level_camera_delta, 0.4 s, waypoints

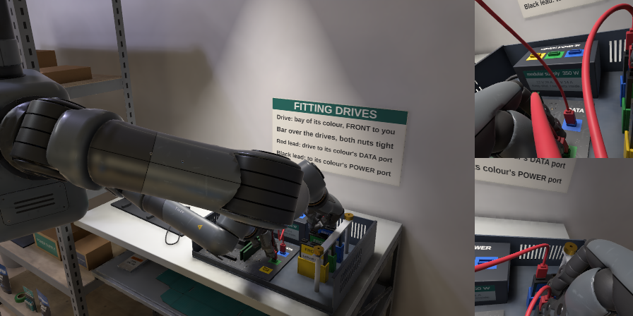R 185 506 887, -19 93 33, 90 3 43, 0, tips 16 39 123, 24 55 126, 6 43 119, -14 43 56. L 74 590 893, 37 93 5, 0 6 -100, 0, tips 16 -42 121, 24 -58 126, 6 -45 121, -14 -42 57. Base. Camera 636, -1 34 94, 100 3 0

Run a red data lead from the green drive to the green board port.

R498517499498503501501t509537480i497465481m500491494r500500500 L498517500500503501501t507464478i498529486m500511492r500501500 B500500500
